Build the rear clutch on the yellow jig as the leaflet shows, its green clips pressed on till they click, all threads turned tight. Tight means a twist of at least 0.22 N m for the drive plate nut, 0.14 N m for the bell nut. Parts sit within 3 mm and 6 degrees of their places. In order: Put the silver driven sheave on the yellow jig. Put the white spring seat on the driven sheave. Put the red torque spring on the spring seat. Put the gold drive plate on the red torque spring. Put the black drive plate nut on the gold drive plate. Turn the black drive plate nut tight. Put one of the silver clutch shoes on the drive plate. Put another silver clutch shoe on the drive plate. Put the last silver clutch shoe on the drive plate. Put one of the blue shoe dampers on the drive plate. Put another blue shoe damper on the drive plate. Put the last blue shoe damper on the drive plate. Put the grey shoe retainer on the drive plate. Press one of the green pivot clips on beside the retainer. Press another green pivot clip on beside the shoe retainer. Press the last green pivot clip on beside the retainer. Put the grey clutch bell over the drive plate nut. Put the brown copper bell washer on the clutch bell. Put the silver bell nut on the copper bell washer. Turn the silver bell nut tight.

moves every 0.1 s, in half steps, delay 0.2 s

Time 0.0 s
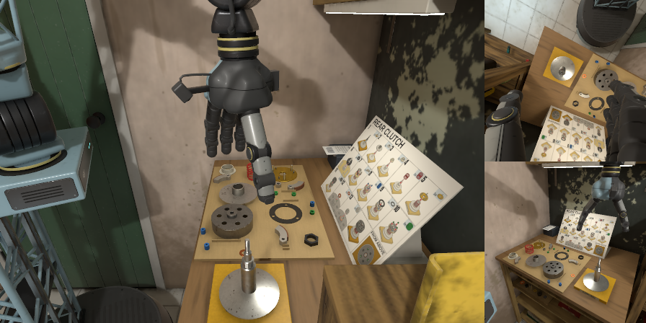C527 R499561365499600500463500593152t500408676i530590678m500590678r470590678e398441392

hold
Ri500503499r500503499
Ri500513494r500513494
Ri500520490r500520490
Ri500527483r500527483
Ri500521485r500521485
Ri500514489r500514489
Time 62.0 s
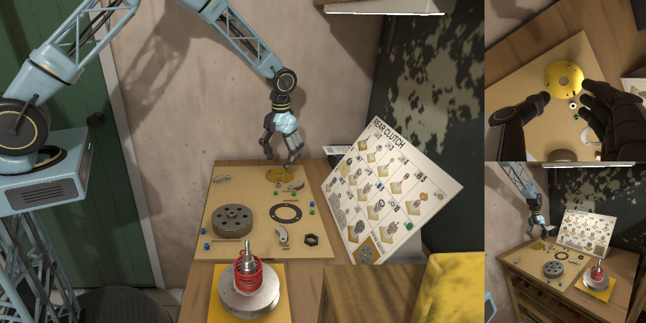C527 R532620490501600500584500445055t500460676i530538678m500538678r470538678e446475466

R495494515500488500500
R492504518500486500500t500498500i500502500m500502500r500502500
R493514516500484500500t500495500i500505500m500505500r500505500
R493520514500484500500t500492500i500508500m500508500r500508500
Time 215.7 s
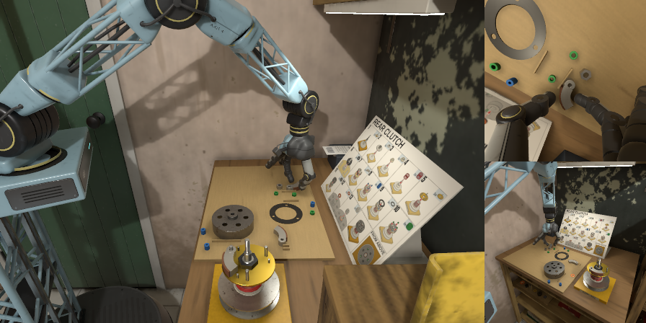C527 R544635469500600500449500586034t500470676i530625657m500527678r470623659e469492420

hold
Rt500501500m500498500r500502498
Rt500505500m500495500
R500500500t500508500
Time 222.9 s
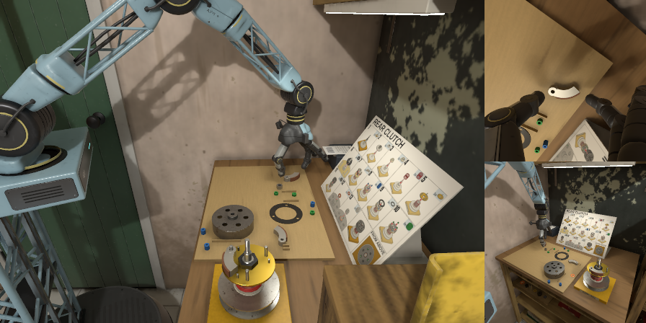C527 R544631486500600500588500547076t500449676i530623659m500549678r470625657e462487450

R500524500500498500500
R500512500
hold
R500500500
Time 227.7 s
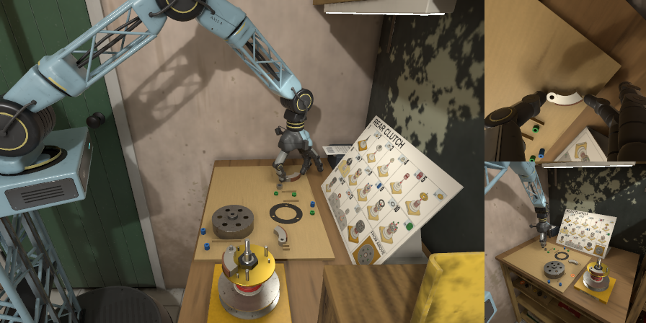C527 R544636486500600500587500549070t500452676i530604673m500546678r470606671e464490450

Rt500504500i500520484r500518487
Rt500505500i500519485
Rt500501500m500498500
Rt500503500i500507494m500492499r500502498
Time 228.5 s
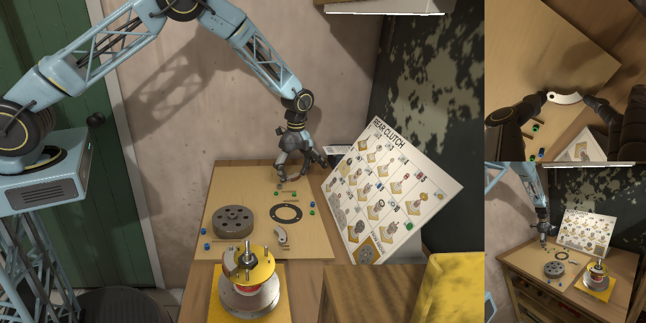C527 R544636486500600500587500549066t500454676i530616664m500544678r470619662e465490450

Rt500511499i500495503r500492506
Ri500495503r500492505
Ri500493504r500492505
Ri500493504r500493504
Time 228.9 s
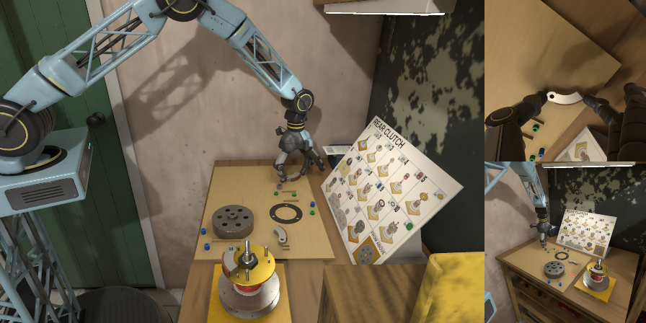C527 R544636486500600500587500549066t500455676i530609669m500544678r470609669e465490450

Ri500493504r500493504
R500498500t500512498i500494503m500481496r500494503
R500488500t500514498m500478496r500495502
R499474496i500497501r500496502
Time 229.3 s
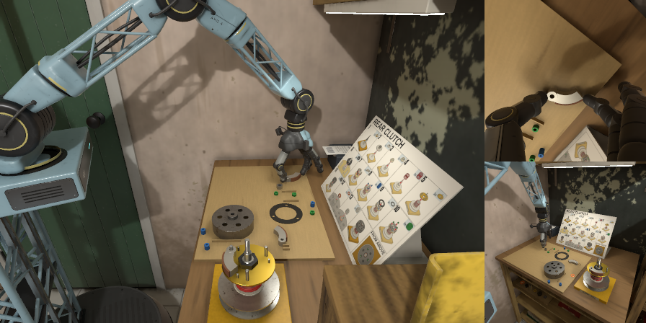C527 R544636486500600500587500549066t500455676i530601674m500544678r470601674e465490450

R495454485i500497501m500478496r500496502
R489440470i500496501
R483434444
R477436423
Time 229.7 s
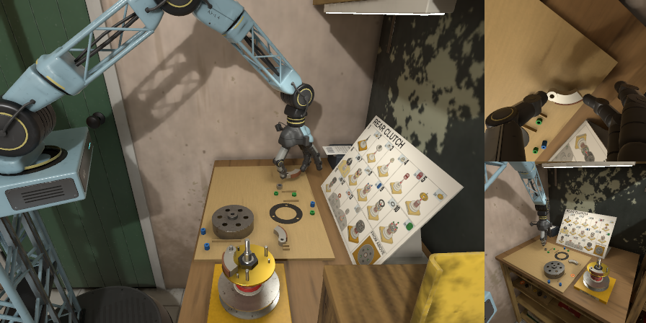C527 R543629483500600500587500549066t500455676i530596676m500544678r470596676e461484447

R471444406
R469452400
R469458398
R471460398
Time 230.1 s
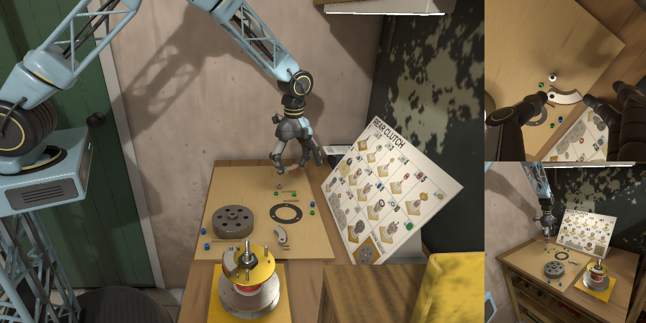C527 R538617466500600501587499549065t500455676i530594676m500544678r470595676e454472436

R471460398
R471460398498502500500
R470462396
R470462396
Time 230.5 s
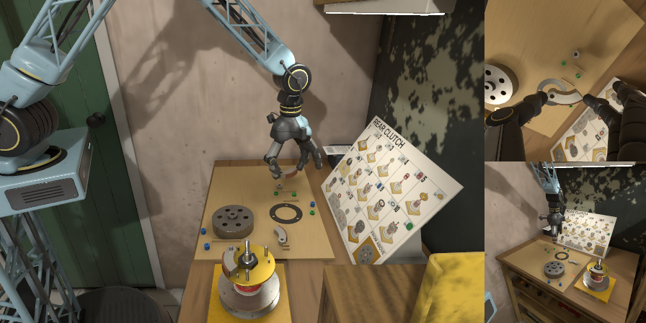C527 R531608442501600500588499548065t500455676i530594676m500544678r470595676e446464425

R470464396
R472464396
R472466396
R474466393
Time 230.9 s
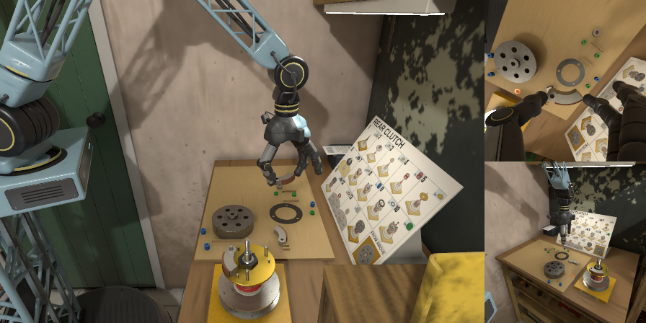C527 R526602424501600500588499548065t500455676i530594676m500544678r470595676e438457416

R472468394
R472466394
R472468394
R472470394
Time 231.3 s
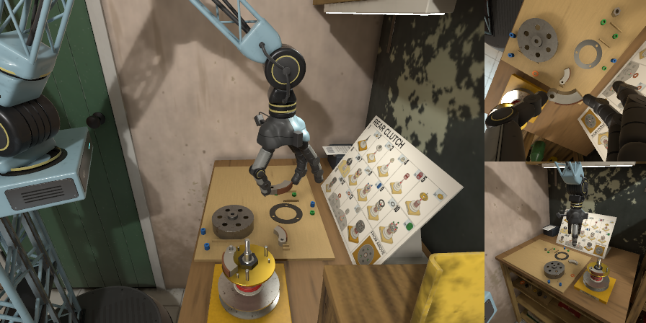C527 R520594400500600500588499548065t500455676i530594676m500544678r470595676e430453407

R472474394498502500500
R469478392
R467486391
R465494391
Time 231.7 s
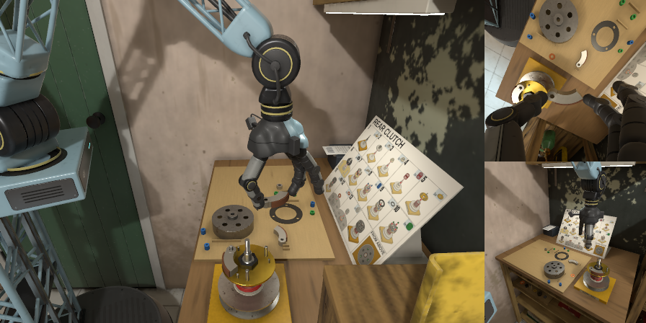C527 R515590381500600500588500547065t500455676i530594676m500544678r470595676e424450400

R465506397
R467520409
R474538430500502500500
R481552451e514520462
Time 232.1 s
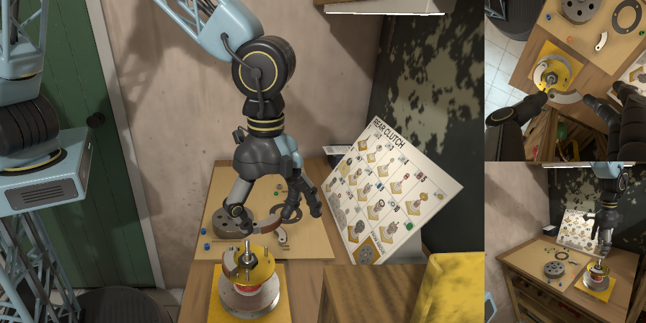C527 R507592358500600500588500547065t500455676i530594676m500544678r470595676e421451392

R490552476
R496542491
R500526500
R500514502
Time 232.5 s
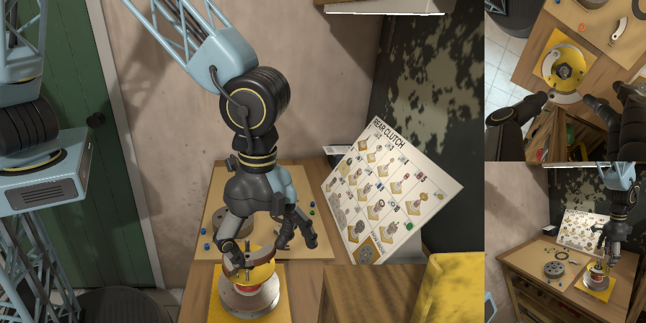C527 R505601353500600501588500547065t500455676i530594676m500544678r470595676e424454386

hold
hold
hold
hold
hold
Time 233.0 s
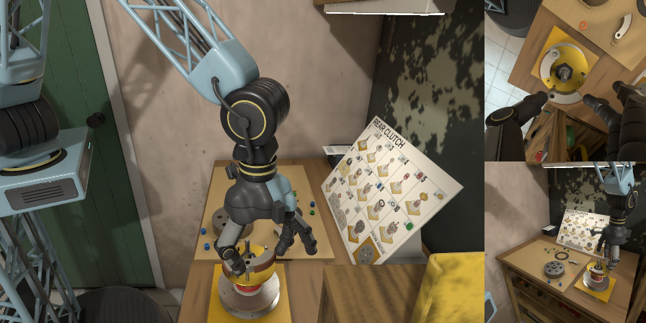C527 R505603353500600500588500547065t500455676i530594676m500544678r470595676e425455385

R498500500500498500500
R498500500500494500500
R498500502498490500500
R498498502498488500500
R497502505500492500500
R498506500
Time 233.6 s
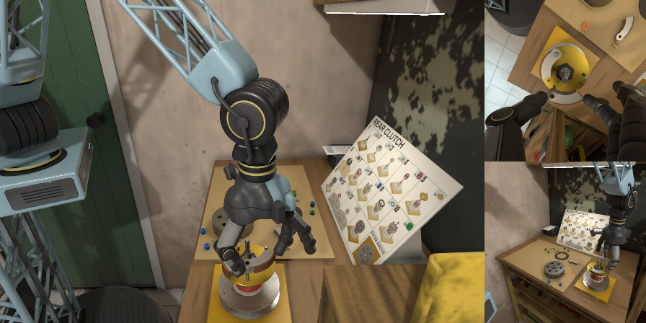C527 R505603353500600500586500551065t500455676i530594676m500544678r470595676e425455385

R500508500
R500508500
R498510500
R498510500
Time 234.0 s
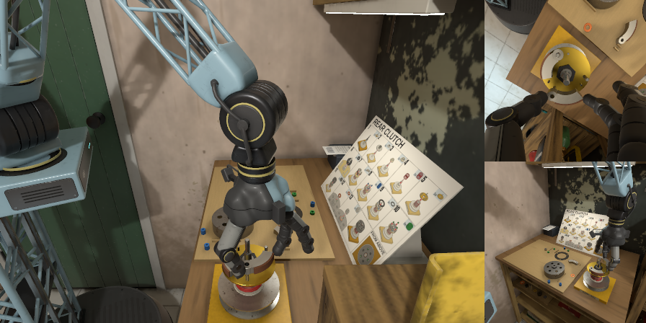C527 R505604354500600500585500553065t500455676i530594676m500544678r470595676e426456385

R500510500
R500510500
R500510500
R502510500
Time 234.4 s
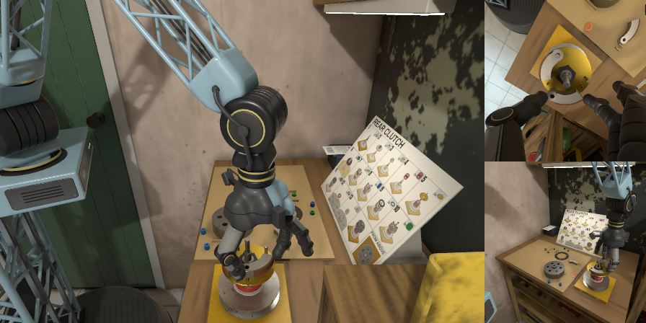C527 R505607354500600500585500553065t500455676i530594676m500544678r470595676e427457384

R500508500
R500508500
R500510500
R500510500
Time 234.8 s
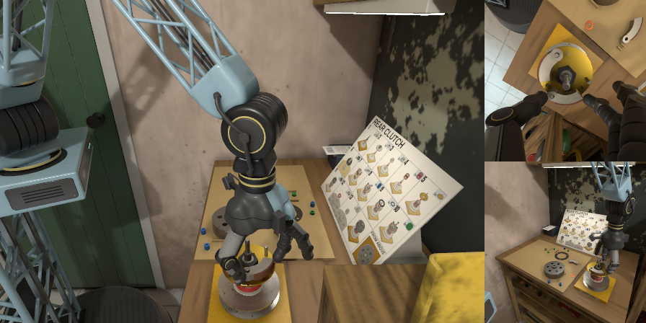C527 R505609354500600500585500553065t500455676i530594676m500544678r470595676e428458384

R500508500
hold
hold
hold
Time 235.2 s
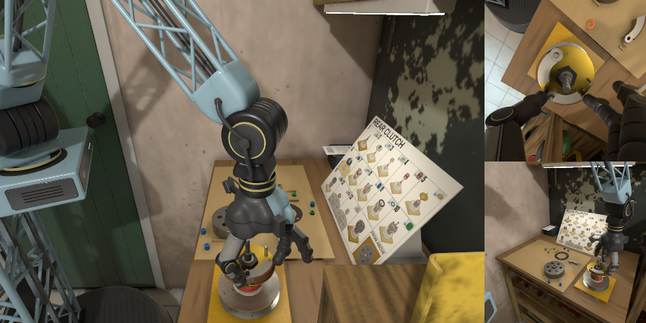C527 R505611354500600500585500553065t500455676i530594676m500544678r470595676e429458383

R500500500500498500500t500507499m500489498
Rt500499500m500499500
Rm500501500
hold
Rt500499500m500501500
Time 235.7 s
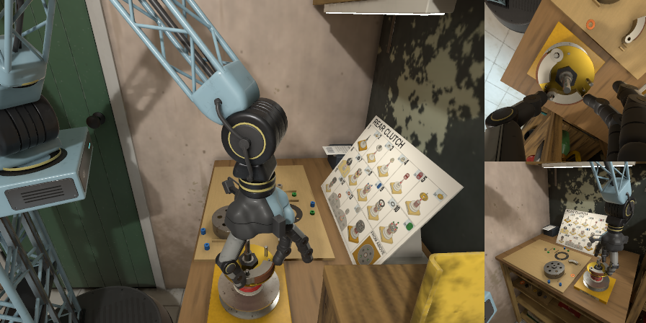C527 R505611354500600500584500554069t500454676i530594676m500546678r470595676e429458383

Rt500498500i500502499r500502499
Rt500495500m500504500
Rt500495500
R500494500t500487500i500529481m500502500r500528481
R500484500t500492500r500528481
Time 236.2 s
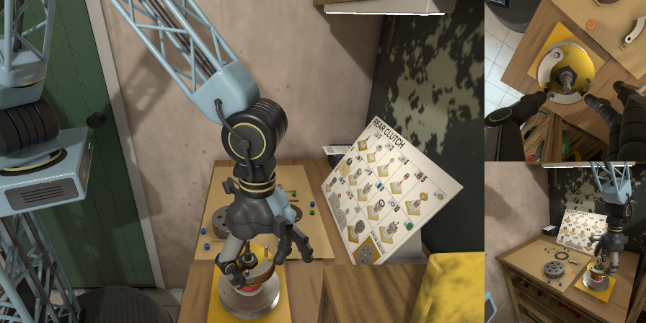C527 R505611354500600500584500554074t500451676i530595675m500548678r470596676e429458383

R499466504t500499500i500522485
R498448509500504500500t500505500
R500436527500508500500t500506500m500496500
R500436553500512500500t500508500m500492500
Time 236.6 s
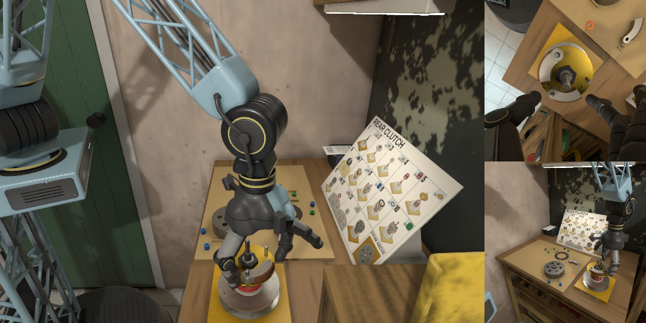C527 R505605354500600500585500553081t500445676i530624657m500549678r470624658e426455385

R502452582500514500500t500510500m500490500
R507472597500516502500t500512500m500489500
R516498599500516502500t500512500m500489500
R527522594500516502500t500512500m500488500
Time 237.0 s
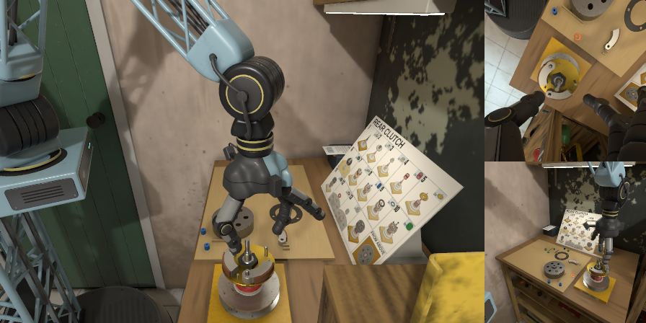C527 R505595366501600500589500546065t500453676i530625657m500541678r470624657e421450395

R532542589502516500500t500512500m500495500
R537554582502516500500t500506500m500495500
R538560576502516500500t500505500
R539566571500514500500t500508498i500497503m500486497r500498502
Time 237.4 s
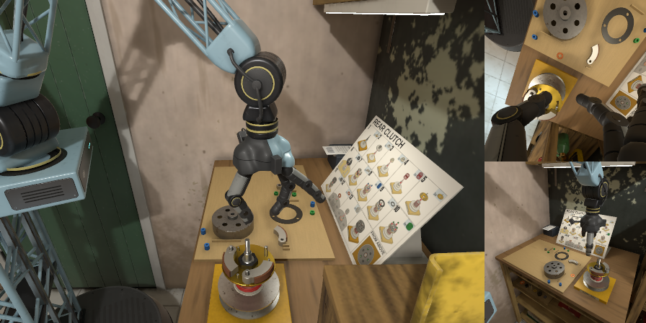C527 R511601386500600500594500534039t500467676i530625657m500530678r470624657e428452402

R538568567500514500500t500502500i500501500m500499500r500501500
R537570563500516500500i500501500
R534568558502514498500
R527566549502512498500
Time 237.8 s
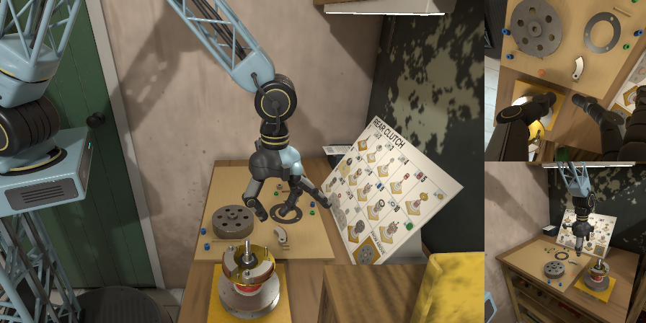C527 R518613399499600500597501525029t500471676i530625657m500523677r470625657e441460408

R520556534500510498500
R513548522500508498500
R507536513
R503524503
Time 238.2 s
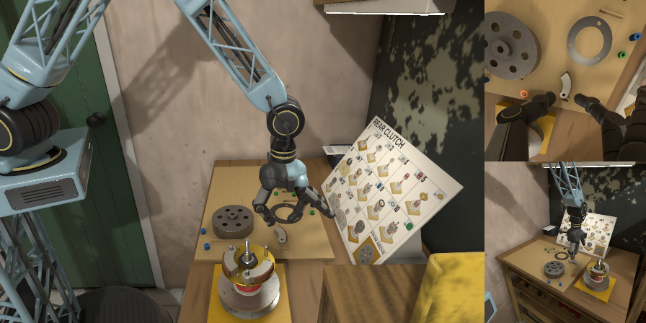C527 R523626408499600500599501516033t500470676i530625657m500527678r470623658e450468413

R500512500500500500500
R500504500
R500500500
hold
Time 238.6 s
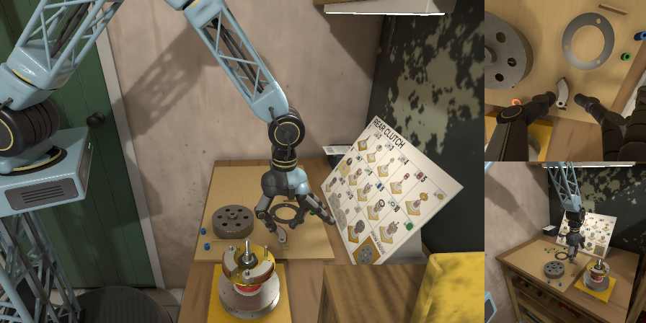C527 R524631409500600500599500516033t500470676i530625657m500527678r470623659e452470413

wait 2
R500512498
R499526496
R499532496
R498524500
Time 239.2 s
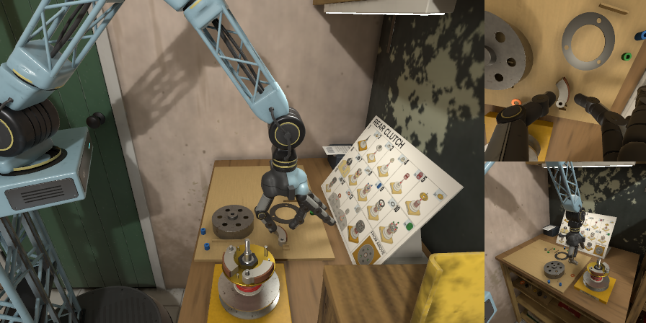C527 R524632409500600500599500516033t500470676i530625657m500527678r470623659e453472413

R498512500
R500504500
hold
Rt500502500m500498500
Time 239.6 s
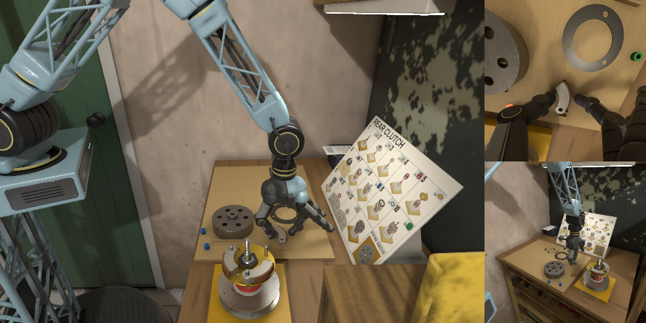C527 R524636408500600500599500516033t500470676i530625657m500527678r470623659e455473413

Rt500505500m500495500
Rt500505500
Rt500505500m500495500
Rt500505500m500495500
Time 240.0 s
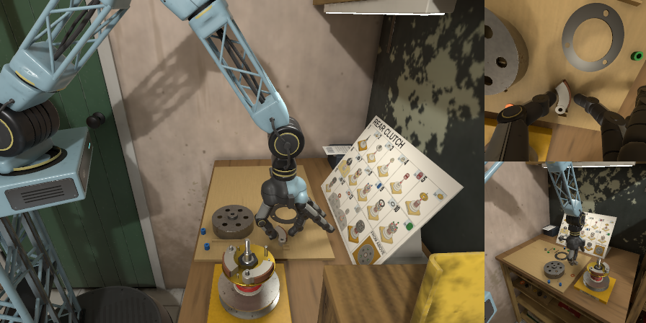C527 R524637408500600500599500516028t500473676i530625657m500524678r470623659e455473412

Rt500501500m500499500
Rt500504499i500498502m500494498r500501499
Rt500508497i500493506m500488495r500497502
Rt500512495m500483493r500493506
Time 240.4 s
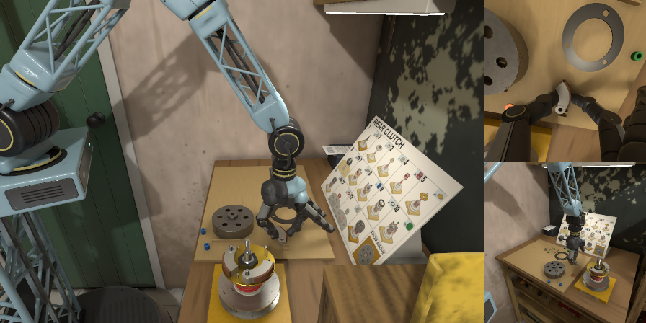C527 R524637408500600500599500516021t500477676i530625657m500521678r470623659e455473412

Rt500511496i500492506r500492507
Rt500511496i500492506m500484494r500493505
Ri500492506r500494504
Ri500492505r500494504
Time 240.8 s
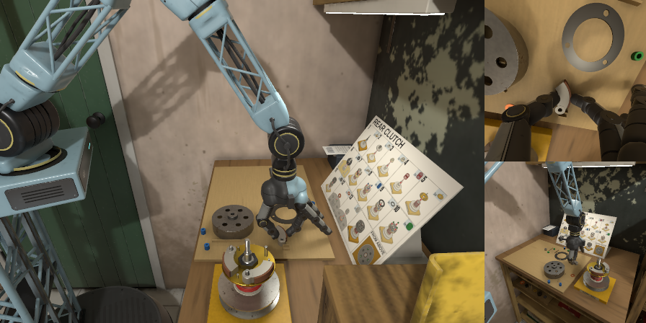C527 R524637408500600500599500516017t500478675i530616664m500519677r470614666e455473412

Ri500492505r500494504
R500492500t500512496i500492505m500482493r500494503
R500478500i500492505m500481493r500496502
R496458509i500493503r500497502
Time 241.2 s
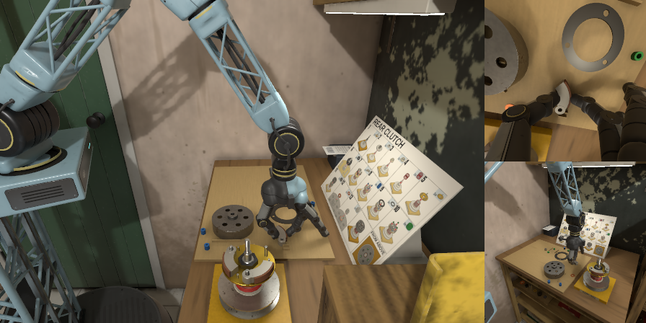C527 R524636408500600500599500516017t500479675i530605671m500519677r470605672e455473412

R488440521i500496502r500495502
R476436546i500497501r500496502
R461444574i500496502
R452462595r500497501
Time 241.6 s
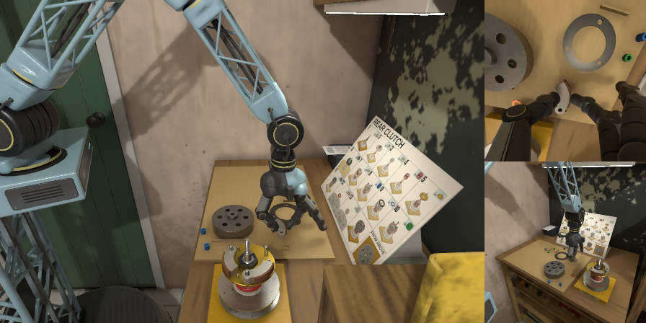C527 R522628411500600500599500515017t500479675i530599675m500519677r470600674e448466415

R445480603
R444498605
R444510605r500498501
R447520600
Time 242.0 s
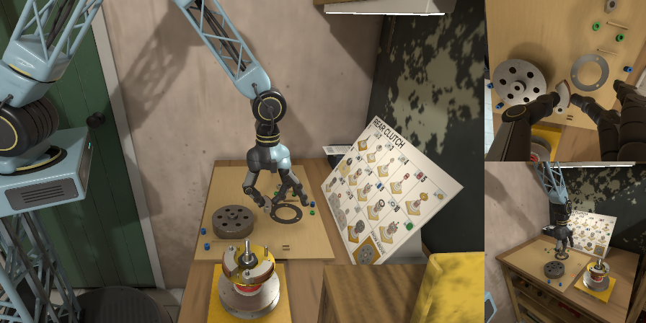C527 R513621430500600499599500516017t500479675i530595676m500519677r470597675e441459427

R451532593
R460542579
R469546560502500502500
R480542537
